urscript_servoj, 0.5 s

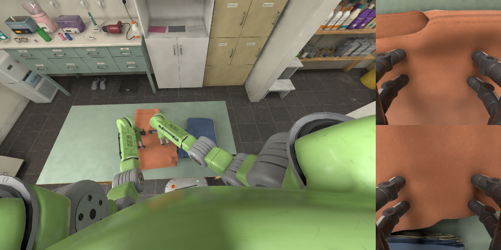R joints -37 6 41 32 28 -93 69, 446 77 21, 0 0 -100, 100 -8 0, 78, tips 18 -47 146, 18 47 146, -18 47 146, -18 -47 147. L joints 8 -9 34 62 147 105 -46, 461 249 21, 0 0 -100, 100 -8 0, 78, tips 18 47 147, 18 -47 147, -18 -47 147, -18 47 147. Torso joints 841. Base. Head -12 63. Camera 95 -11 867, 44 -9 -89, -20 -98 0
servoj([-0.6445, 0.1027, 0.7133, 0.5498, 0.4879, -1.6297, 1.2127]) # right
rq_move(98) # right
set_thumb([0.018, -0.047, 0.146]) # right
set_index([0.018, 0.047, 0.146]) # right
set_middle([-0.018, 0.047, 0.146]) # right
set_ring([-0.018, -0.047, 0.147]) # right
servoj([0.1338, -0.1498, 0.5920, 1.0811, 2.5629, 1.8406, -0.7991]) # left
rq_move(97) # left
set_thumb([0.018, 0.047, 0.147]) # left
set_index([0.018, -0.047, 0.147]) # left
set_middle([-0.018, -0.047, 0.147]) # left
set_ring([-0.018, 0.047, 0.147]) # left
set_torso([0.841])
set_base([0.000, 0.000, 0.0000])
set_head([-0.2018, 1.0980])

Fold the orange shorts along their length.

servoj([-0.6443, 0.1149, 0.6942, 0.5420, 0.4796, -1.6099, 1.2045]) # right
rq_move(111) # right
set_thumb([0.018, -0.042, 0.146]) # right
set_index([0.018, 0.042, 0.146]) # right
set_middle([-0.018, 0.043, 0.146]) # right
set_ring([-0.018, -0.043, 0.146]) # right
servoj([0.1338, -0.1424, 0.5803, 1.0737, 2.5710, 1.8230, -0.7911]) # left
rq_move(109) # left
set_thumb([0.018, 0.043, 0.146]) # left
set_index([0.018, -0.043, 0.147]) # left
set_middle([-0.018, -0.043, 0.147]) # left
set_ring([-0.018, 0.043, 0.147]) # left
